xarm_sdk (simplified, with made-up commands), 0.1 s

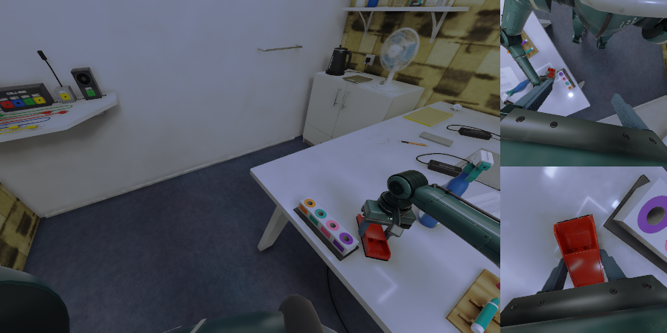R 517 -283 23, 0 -1 -100, 2 100 -1, 58. L 287 -31 613, 0 0 -100, 0 100 0, 110. Base. Head 12 39. Camera 113 18 558, 76 16 -63, 21 -98 0
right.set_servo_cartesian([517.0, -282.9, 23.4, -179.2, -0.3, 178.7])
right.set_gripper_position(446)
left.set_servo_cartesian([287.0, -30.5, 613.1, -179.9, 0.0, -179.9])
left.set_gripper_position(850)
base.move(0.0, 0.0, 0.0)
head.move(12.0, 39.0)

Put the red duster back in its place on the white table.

right.set_servo_cartesian([517.1, -283.0, 23.3, -179.2, -0.3, 178.7])
right.set_gripper_position(363)
left.set_servo_cartesian([287.1, -30.6, 613.1, -179.9, 0.0, -179.9])
base.move(0.1, 0.0, 0.0)
head.move(11.8, 38.9)
